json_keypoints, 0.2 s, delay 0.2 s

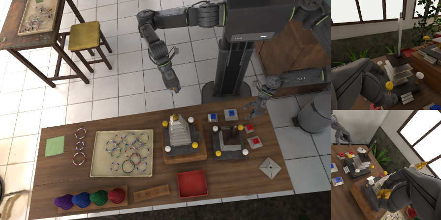R 372 -373 1173, 0 0 -100, 89 45 0, 19, tips 13 24 104, 19 55 105, 6 56 105, -9 36 47, -18 35 43. L 434 -22 983, 3 -60 -80, -100 -5 0, 28, tips 12 -11 104, 12 -67 105, 5 -36 62, -8 -34 55, -18 -33 50. Base. Camera 896 -281 2073, -41 -14 -90, -3 99 -14
{"right": {"points": [372.5, -373.5, 1293.4, 354.8, -381.9, 1173.4, 389.4, -364.5, 1173.4], "thumb": [13.0, 23.9, 103.9], "index": [19.3, 54.6, 105.0], "middle": [5.5, 55.6, 105.2], "ring": [-8.9, 36.0, 46.6], "little": [-18.3, 35.0, 42.7]}, "left": {"points": [429.6, 49.8, 1079.4, 409.7, -23.2, 983.3, 457.6, -20.6, 983.3], "thumb": [12.3, -11.3, 104.3], "index": [12.0, -67.4, 105.4], "middle": [5.3, -36.5, 62.0], "ring": [-8.0, -33.5, 55.2], "little": [-17.9, -33.0, 49.7]}, "base": [0.0, 0.0, 0.000]}

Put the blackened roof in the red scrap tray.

{"right": {"points": [372.3, -373.5, 1293.6, 361.4, -378.4, 1173.6, 382.4, -367.9, 1173.6], "thumb": [14.1, 32.1, 101.8], "index": [18.8, 50.9, 103.9], "middle": [5.5, 51.2, 103.8], "ring": [-9.1, 36.3, 46.3], "little": [-17.8, 34.5, 43.1]}, "left": {"points": [529.0, 14.7, 1130.9, 509.1, -54.5, 1032.0, 556.9, -51.9, 1032.1], "thumb": [12.4, -11.6, 104.2], "index": [12.0, -67.6, 105.4], "middle": [5.3, -36.7, 61.7], "ring": [-8.0, -33.5, 55.3], "little": [-17.5, -33.1, 48.9]}, "base": [-0.1, 0.1, 0.000]}
